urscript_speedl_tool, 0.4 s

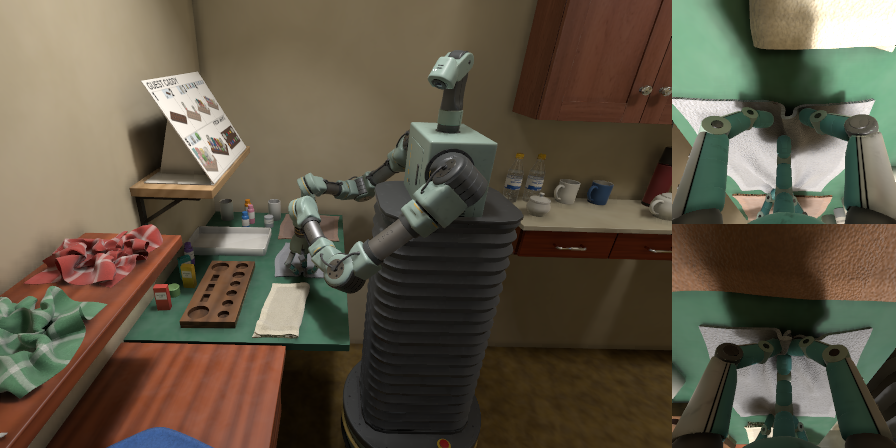R -86 697 1283, 0 99 -12, 87 -6 -48, 5, tips 0 -11 143, 8 6 143, -9 5 143. L -86 693 1094, 0 99 11, -86 6 -51, 31, tips 0 28 143, 19 -11 141, -18 -10 141. Base. Camera 1511, 2 43 90, 100 -4 0

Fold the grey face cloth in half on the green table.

speedl(in_tool([0.000, 0.000, 0.000, 0.00, 0.00, 0.00]), a=5) # right
rq_move(247) # right
set_thumb([0.000, 0.000, 0.000]) # right
set_index([0.000, 0.000, 0.000]) # right
set_middle([0.000, 0.000, 0.000]) # right
speedl(in_tool([-0.004, -0.004, -0.005, 0.00, 0.01, 0.00]), a=5) # left
rq_move(216) # left
set_thumb([0.000, 0.008, 0.014]) # left
set_index([0.024, -0.013, 0.023]) # left
set_middle([-0.023, -0.014, 0.021]) # left
set_base([0.000, 0.000, 0.000])
